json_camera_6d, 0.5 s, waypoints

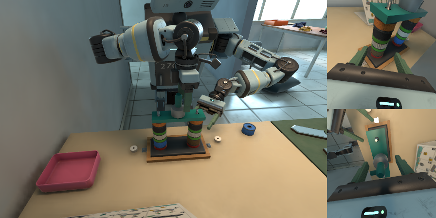R 69 -25 533, 1 83 56, 12 55 -82, 76. L 153 55 656, -59 73 -34, -76 -35 54, 76. Base. Camera 511, -2 -83 -56
{"right": {"position": [0.069, -0.025, 0.533], "rotation": [0.993, -0.078, 0.094, 0.121, 0.553, -0.824], "gripper": 0.076}, "left": {"position": [0.153, 0.055, 0.656], "rotation": [-0.275, -0.582, -0.765, -0.761, -0.355, 0.543], "gripper": 0.076}, "base": [0.000, 0.000, 0.000]}

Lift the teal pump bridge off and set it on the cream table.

{"right": {"position": [0.097, -0.026, 0.540], "rotation": [0.998, -0.045, 0.040, 0.059, 0.552, -0.832], "gripper": 0.076}, "left": {"position": [0.154, 0.055, 0.656], "rotation": [-0.274, -0.581, -0.767, -0.761, -0.356, 0.542], "gripper": 0.076}, "base": [0.000, 0.000, 0.000]}
